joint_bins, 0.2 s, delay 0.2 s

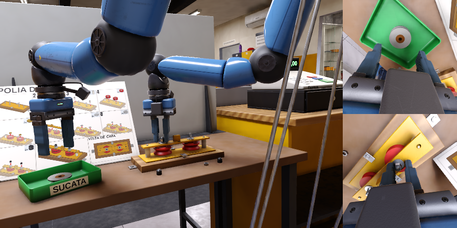R joints -17 13 87 0 -100 -105, 497 -85 79, -1 0 -100, 84 54 -1, 22. L joints -1 24 76 0 -100 23, 579 205 103, 0 0 -100, 37 -93 0, 70. Torso joints 764. Base. Camera -65 460 245, 68 -72 -12, -73 -68 -5

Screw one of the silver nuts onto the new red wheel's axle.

127 128 128 127 129 119 1 128 128 128 128 128 128 189 128 128 128 128
